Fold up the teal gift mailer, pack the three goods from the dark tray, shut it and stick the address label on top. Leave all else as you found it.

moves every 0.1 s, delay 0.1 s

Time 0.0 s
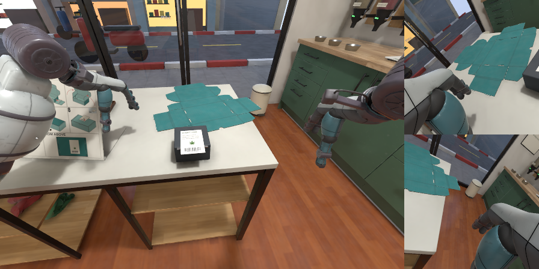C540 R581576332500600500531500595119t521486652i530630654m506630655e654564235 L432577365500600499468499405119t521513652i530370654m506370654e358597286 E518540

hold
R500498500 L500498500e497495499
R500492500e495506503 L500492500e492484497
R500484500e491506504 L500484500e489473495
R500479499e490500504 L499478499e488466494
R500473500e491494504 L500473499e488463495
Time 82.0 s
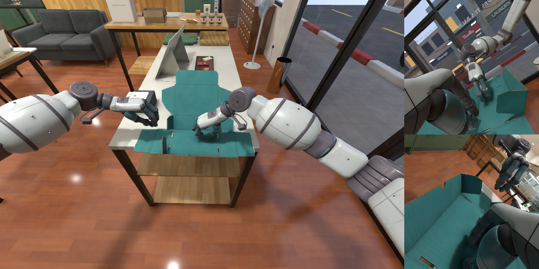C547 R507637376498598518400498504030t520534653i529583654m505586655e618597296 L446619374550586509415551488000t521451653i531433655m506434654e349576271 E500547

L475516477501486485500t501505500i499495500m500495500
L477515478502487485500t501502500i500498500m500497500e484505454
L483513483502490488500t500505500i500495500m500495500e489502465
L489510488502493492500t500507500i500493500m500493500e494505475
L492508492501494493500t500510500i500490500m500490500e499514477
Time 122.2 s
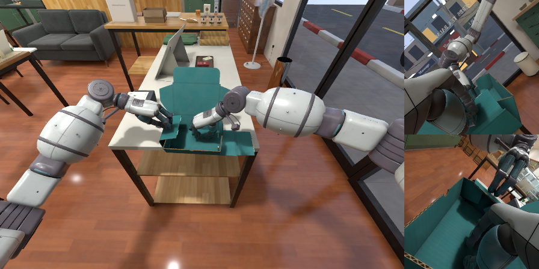C547 R503637376499599516400498510019t521539652i529576653m506581655e622573305 L461618371545589512411543515000t523444649i530429653m506431653e377613275 E500547

L499489480499494501500t499511502i500494501m500494501
L497496474498491501500t500504501i500498501m500498501
L497500470498490502500t500505500i500496500m500496500
L497500470498490502500t500501500i500499500m500499500
L498500470498489501500t500504500i500497500m500497500
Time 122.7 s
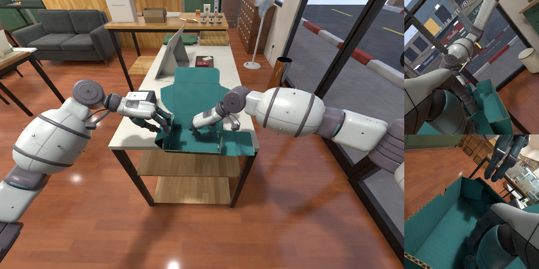C547 R503637376499599516400498509019t521539652i529576653m506581655e622573305 L461612359539591516408539504016t521460653i530424655m506424654e368612265 E500547

L499501470498489501500t500501500i500499500m500499500e477494465
L502501477497487502500t500504500i500496500m500496500
L506501487496485502500t500501500i500499500m500499500
L511502495496483501500t500504500i500496500m500496500
L512502500495481501500t500501500i500499500m500499500
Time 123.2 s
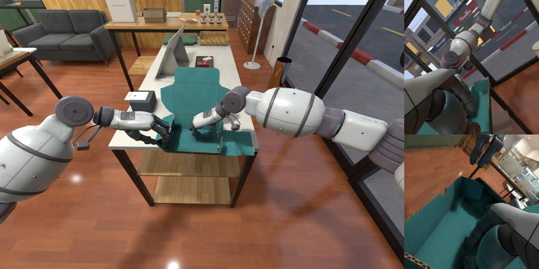C547 R503637376499599516400498509019t521539652i529576653m506581655e622573306 L461612346532593520408535481024t521464653i530420654m506420654e358610250 E500547

L512502501495480501500t500504500i500496500m500496500
L511501502495480501500t501501500i500499500m500499500
L511502501496481502500t501504500i500496500m500496500
L511502502496481502500t500501500i500499500m500499500
L511502502495481502500t500504500i500496500m500496500
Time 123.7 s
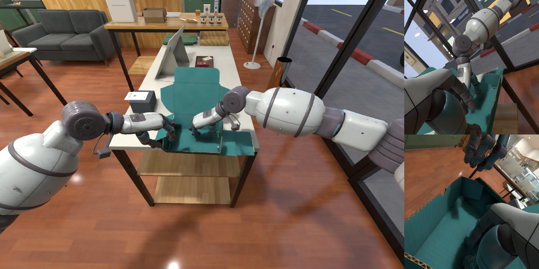C547 R503637376499599516400498509019t521539652i529576653m506581655e622573306 L466612346522595520420530448031t521467653i530416654m506416654e360612249 E500547

L510503502495480502500t500501500i500499500m500499500
L509503501495480502500t500504500i500496500m500496500e524520511
L508503501495481502500t500501500i500499500m500499500
L507508503495482502500t500504500i500496500m500496500
L507514504496483502500t500501500i500499500m500499500
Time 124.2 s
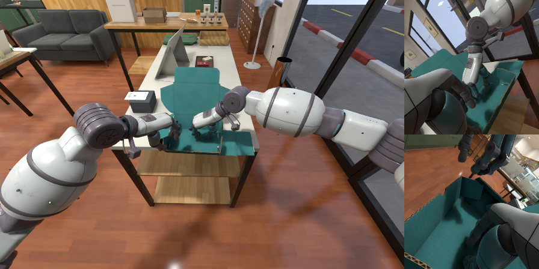C547 R503637376499599516400498509019t521539652i529576653m506581655e622573306 L471613345513598517442522421039t521471653i530412654m506412654e370620254 E500547

L506526507497486502500t500504500i500497500m500497500
L504538510498490502500t500501500i500499500m500499500
L503538519498494502500t500504500i500496500m500496500
L503527527498497502500t500501500i500499500m500499500
L503517533497499502500t500504500i500497500m500497500
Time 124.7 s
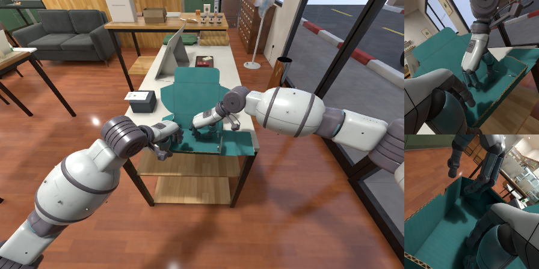C547 R503637376499599516400498509019t521539652i529576653m506581655e622573305 L473625348507599514460516410044t521474653i530409655m506409654e380628254 E500547

L504515532497500502500t500501500i500499500m500499500
L504518526497500501500t500504500i500496500m500496500
L504524519497500501500t500506500i500494500m500494500
L502524512498500501500t500508500i500491500m500491500
R502511500 L501520508499500501500t499509500i500490500m500490500
